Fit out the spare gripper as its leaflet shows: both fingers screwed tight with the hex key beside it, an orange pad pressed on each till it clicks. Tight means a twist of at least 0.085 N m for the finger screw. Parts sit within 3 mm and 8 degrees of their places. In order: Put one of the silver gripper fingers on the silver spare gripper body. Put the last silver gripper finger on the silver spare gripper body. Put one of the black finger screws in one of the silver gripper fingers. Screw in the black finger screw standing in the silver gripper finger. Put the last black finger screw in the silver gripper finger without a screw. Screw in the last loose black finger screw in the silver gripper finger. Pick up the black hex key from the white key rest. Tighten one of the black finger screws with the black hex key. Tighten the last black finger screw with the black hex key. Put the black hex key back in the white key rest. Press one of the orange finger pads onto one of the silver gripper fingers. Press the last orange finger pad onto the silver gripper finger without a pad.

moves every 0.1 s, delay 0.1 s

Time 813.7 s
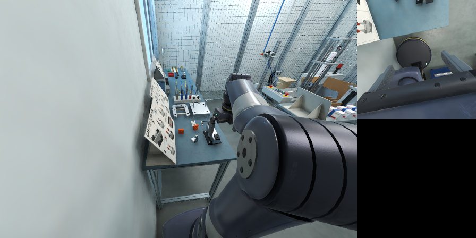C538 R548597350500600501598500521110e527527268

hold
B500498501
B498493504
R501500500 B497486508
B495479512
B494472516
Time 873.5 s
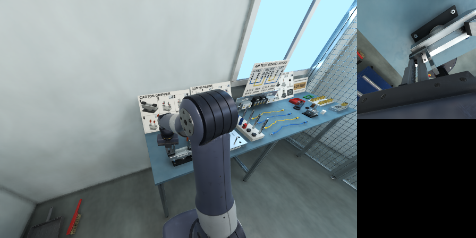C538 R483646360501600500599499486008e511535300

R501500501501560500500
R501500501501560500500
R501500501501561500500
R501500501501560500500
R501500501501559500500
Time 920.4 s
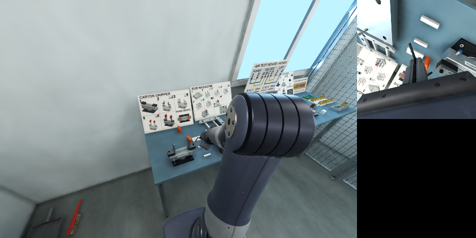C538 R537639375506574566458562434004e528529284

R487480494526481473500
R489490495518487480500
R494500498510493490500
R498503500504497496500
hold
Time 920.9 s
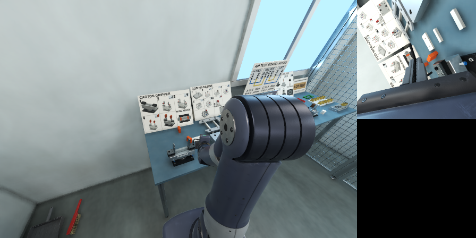C538 R532635372509550586495586450004e526529285

hold
hold
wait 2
R501501501
hold
hold
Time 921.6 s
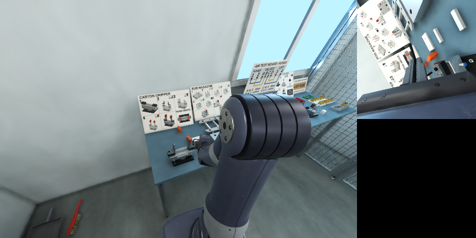C538 R532635373510550586494586450004e527529286

hold
R501502499500501500500
R501504498500502500500
R501505498500503500500
R501504499
R501504499500501500500
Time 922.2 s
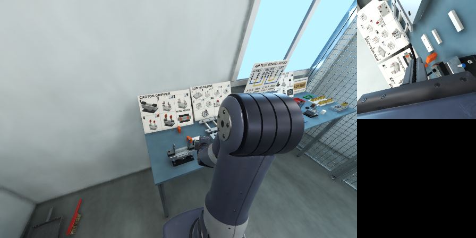C538 R533637372512550585493586450004e526530288

R500503500
R500502501
R501502501
R501502500
R501503500
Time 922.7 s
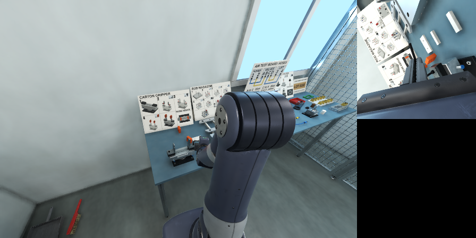C538 R533638372512550586493586450004e526530291

hold
hold
R501501499
R501502499
R501503500
hold
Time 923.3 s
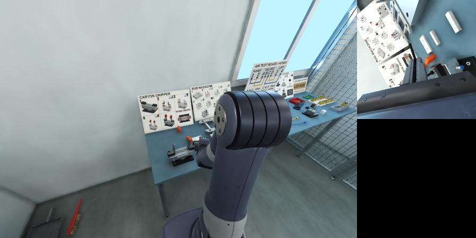C538 R533639372512550586492587451004e526530292

R500503500
hold
hold
R500502497499507499500
R499501494499515499500
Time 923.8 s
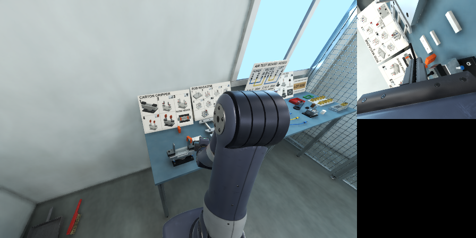C538 R533639372516550585490587451004e525531292

R498501493499518500500
R497501494499517500500
R497501494499516501500
R496501494499516501500
R495501494500517501500
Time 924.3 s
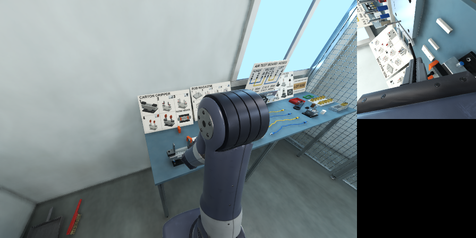C538 R532639368543550575476587456004e517531293

R495501494500516501500
R495501495500515502500
R495502496500515502500
R494502496500514502500
R494502497500513502500
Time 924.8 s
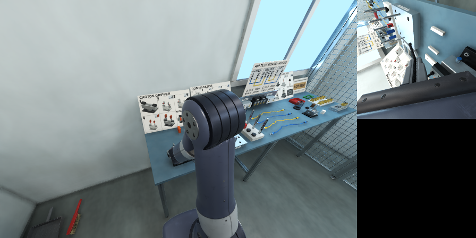C538 R530639365563550560465587465004e511534297

R494502497500512502500
R494502498500510502500
R495502499500506502500
hold
hold
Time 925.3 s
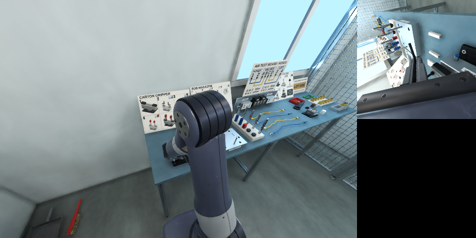C538 R529639364571550550460587470004e507535300

R500501502500494502500
R503500503500489502500
R502498502501491501500
R501494501
R500482501
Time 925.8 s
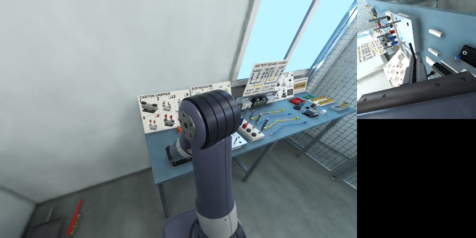C538 R530638365565550557462586467004e511533296

R500470501
R500466500
R497466499501499500500
R487467496502495501500
R476469493503490502500
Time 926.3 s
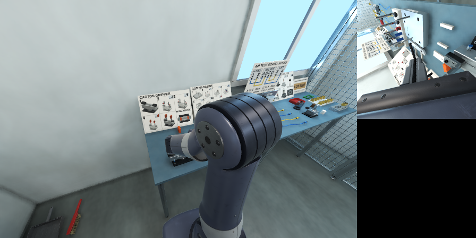C538 R527621364562550560463586467004e519528280

R461477490503485502500
R449485488502480501500
R445497486500479499500
R449508486498480498500
R461519490498485497500
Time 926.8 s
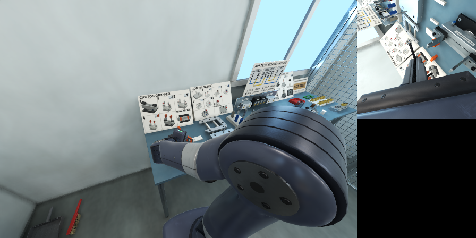C538 R502615358539549578475587457004e522527271

R474526494498490497500
R488529498
R497530500
R501530499
R502528498499499500500
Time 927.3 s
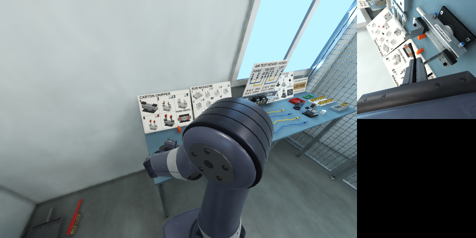C538 R495630356534549580481587454004e510530281

R501517499
R501506500
hold
hold
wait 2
R501502500499500500500
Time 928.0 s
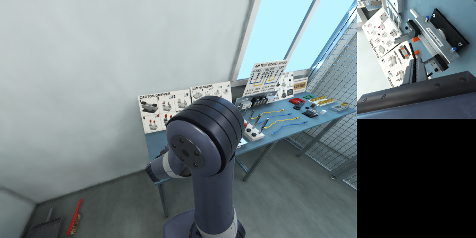C538 R495635356533550580482587453004e506531284

R501504500498500500500
R501505500498500500500
R501505500498500499500
R501505500
R502503501499500500500
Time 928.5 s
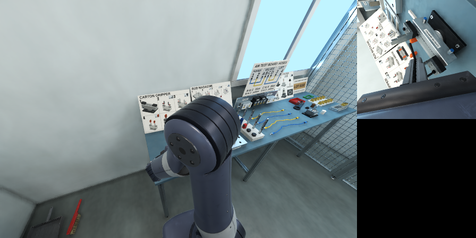C538 R495637356534552579483585451004e505531285

R502502501
R502502501
R501502500
R501503499
hold
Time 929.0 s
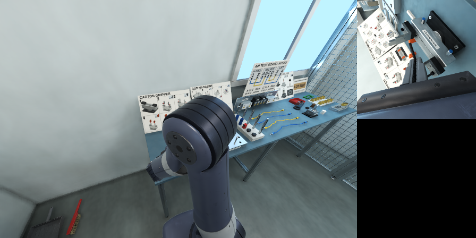C538 R495639357533552578482585451004e504532286

hold
hold
R500500497500508500500
R499500495499515500500
R498500494499518500500
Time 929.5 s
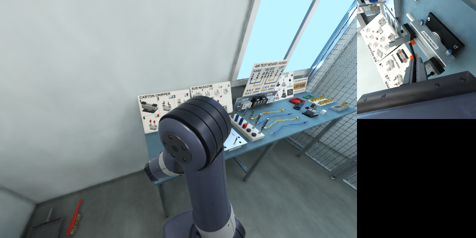C538 R495639355542552574477585453004e501533287

R498500494500518500500
R498501494500517500500
R497501495500516501500
R497501495500516501500
R496501495500516500500
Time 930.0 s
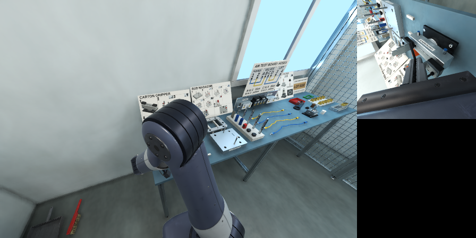C538 R493639352563552557464585462004e493537291

R496501496500516500500
R496501497500515501500
R497501498500514501500
R496501498500514501500
R497501499500512501500
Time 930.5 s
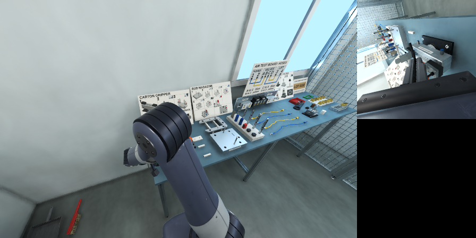C538 R491639349577552538456586473004e487541296

R497501499500510501500
R498501500500507502500
hold
hold
R502500502501494501500
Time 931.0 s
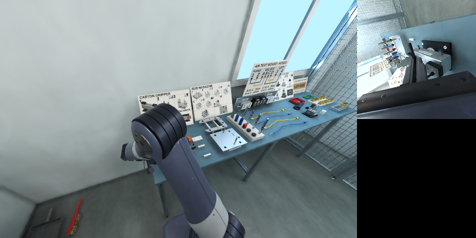C538 R490639349580552530453585477004e486543298

R504500503501489501500
R503498502
R501494501500497500500
R500482501
R500471501
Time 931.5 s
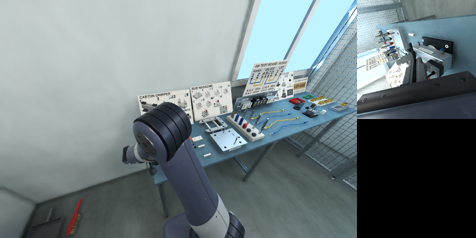C538 R491635349576552538455585473004e490540294

R502466501501500501500
R504467503503499502500
R511471511508496506500
R518478520513492511500
R524484526518487518500
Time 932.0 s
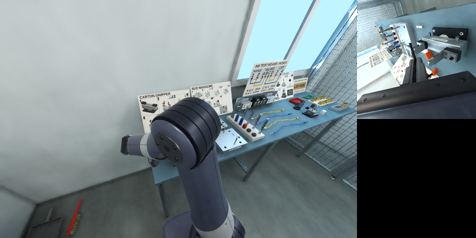C538 R495620354569555548448583479004e504532285

R524488527521484524500
R521493522519483526500
R518497518516483527500
R517500517511484527500
R518502516506487526500
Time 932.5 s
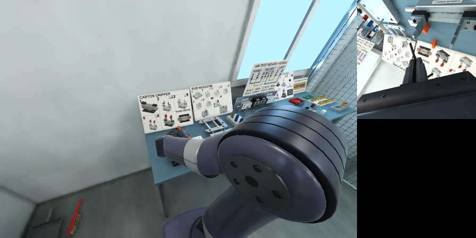C538 R506617367523556580420557483004e526527268

R518505514501491524500
R518507512498493521500
R518510512493493520500
R518515511487492520500
R520517513483492520500
